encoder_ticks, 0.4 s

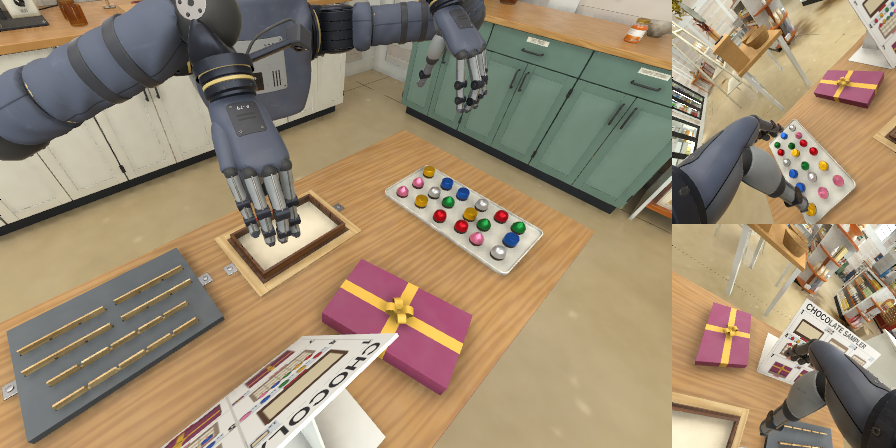R joints 92 39 -66 107 64 -97 60, 562 -143 223, -1 0 -100, 100 0 -1, 96, tips 15 -12 123, 21 106 124, 4 106 125, -13 107 122, -28 104 102. L joints 102 64 -66 125 82 -98 58, 456 248 262, -1 0 -100, -100 0 1, 96, tips 15 12 123, 21 -106 124, 4 -106 125, -13 -107 122, -28 -104 102. Torso joints 643. Base. Camera 875 -237 515, -59 37 -72, 49 87 4
3090,2493,1295,3263,2779,941,2734,96,15,-12,123,21,106,124,4,106,125,-13,107,122,-28,104,102,3209,2771,1301,3467,2982,938,2712,96,15,12,123,21,-106,124,4,-106,125,-13,-107,122,-28,-104,102,643,0,0,2048

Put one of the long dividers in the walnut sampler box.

3089,2488,1293,3256,2776,943,2731,96,15,-12,123,21,106,124,4,106,125,-13,107,122,-28,104,102,3203,2773,1299,3460,2978,944,2704,96,15,12,123,21,-106,124,4,-106,125,-13,-107,122,-28,-104,102,643,-53,4,1946
